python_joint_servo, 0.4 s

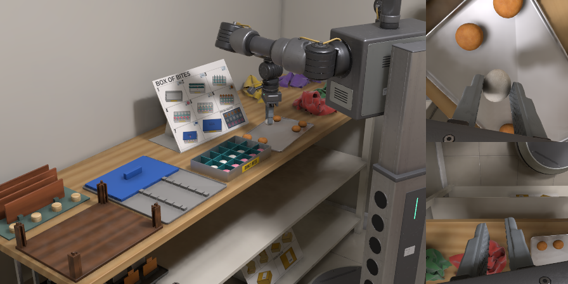R joints 139 42 -122 137 -66 26 142, 381 -280 317, 1 0 -100, -62 78 0, 20. L joints 94 24 -113 106 -68 -3 62, 486 177 90, 0 0 -100, 94 -33 1, 31. Torso joints 764. Camera -1438 1388 991, 82 -41 -41, -45 -89 -1
right.servo_j([2.425, 0.736, -2.130, 2.393, -1.160, 0.449, 2.476])
right.gripper.move(0.020)
left.servo_j([1.643, 0.417, -1.976, 1.855, -1.188, -0.044, 1.082])
left.gripper.move(0.031)
torso.move(0.764)

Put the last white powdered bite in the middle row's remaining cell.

right.servo_j([2.428, 0.733, -2.128, 2.392, -1.160, 0.452, 2.477])
left.servo_j([1.665, 0.687, -2.039, 2.091, -1.177, -0.132, 1.025])
left.gripper.move(0.030)
torso.move(0.763)
